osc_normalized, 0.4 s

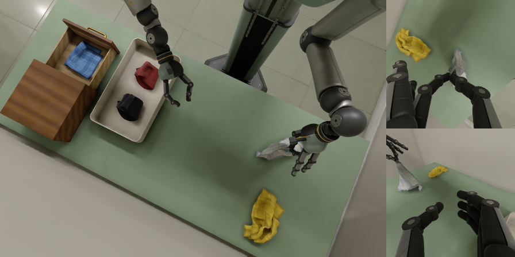R 447 -143 997, 59 71 -38, 77 -64 0, 27, tips 0 -23 145, 23 21 146, 0 22 147, -23 21 146. L 429 295 1016, 30 -6 -95, -82 -53 -23, 0, tips 0 6 143, 23 -89 140, 0 -5 148, -23 -78 145. Base. Camera 622 -5 1783, -12 -6 -99, -46 89 0

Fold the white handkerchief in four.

[0.000, 0.000, 0.000, 0.000, 0.000, 0.000, 0.57, 0.000, 0.000, 0.000, 0.000, 0.000, 0.000, 0.000, 0.000, 0.000, 0.000, 0.000, 0.000, 0.171, -0.118, 0.209, 0.041, -0.148, -0.360, 1.00, 0.000, 0.000, 0.000, 0.000, 0.000, 0.000, 0.000, 0.000, 0.000, 0.000, 0.000, 0.000, 0.000, 0.000, 0.000]
